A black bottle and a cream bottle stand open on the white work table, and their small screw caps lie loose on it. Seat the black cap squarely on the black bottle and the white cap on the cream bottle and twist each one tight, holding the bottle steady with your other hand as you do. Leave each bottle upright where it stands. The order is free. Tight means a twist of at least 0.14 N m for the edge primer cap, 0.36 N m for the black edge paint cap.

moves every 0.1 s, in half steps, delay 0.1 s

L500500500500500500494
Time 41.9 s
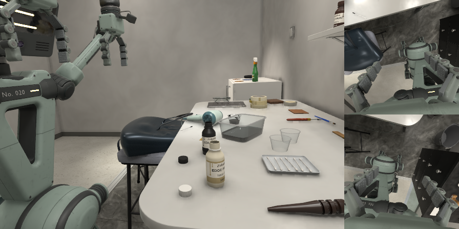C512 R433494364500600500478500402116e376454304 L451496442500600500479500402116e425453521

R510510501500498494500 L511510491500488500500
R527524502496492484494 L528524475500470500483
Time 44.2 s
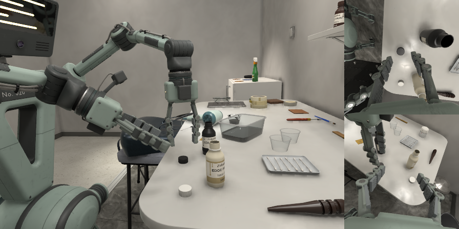C512 R489541368580557520524500403091e391485291 L504550396500600500598500519055e457468464

L495536503498500499488
L495548503
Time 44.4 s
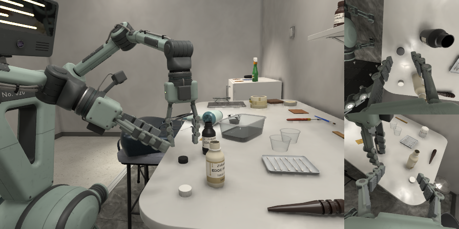C512 R489541368580557520524500403091e391484291 L504552396500600500598500519055e457469464

R500500500 L498550501500500500487
L498540501
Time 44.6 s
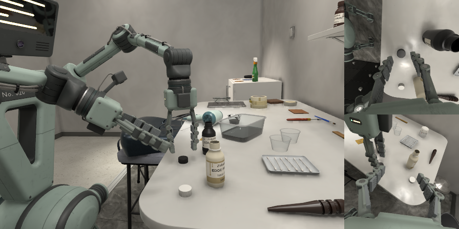C512 R489541368580557520524500403091e391485291 L504558396500600500598500519042e459472464

L499524502
L500510500
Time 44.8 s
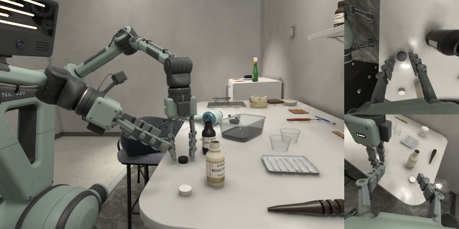C512 R489541368580557520524500403091e391484291 L503562397500600500598500519042e460473464

hold
hold
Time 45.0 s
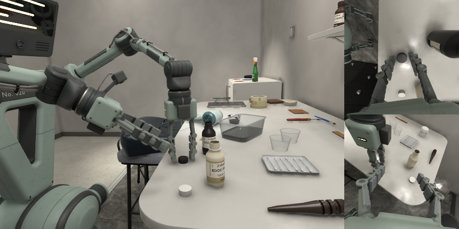C512 R489541369580557520524500403091e391484291 L503563397500600499598500519042e460473464

L500500500500500500460
L500500500500500500460
L500500500500500500460
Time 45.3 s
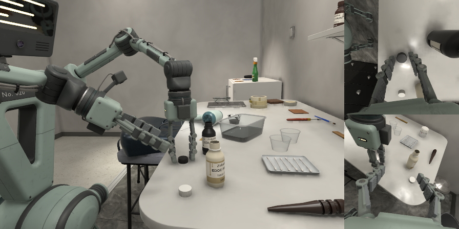C512 R489541369580557520524500403091e391484291 L503563397500600499598500519040e460473464

L500500500500500500460
hold
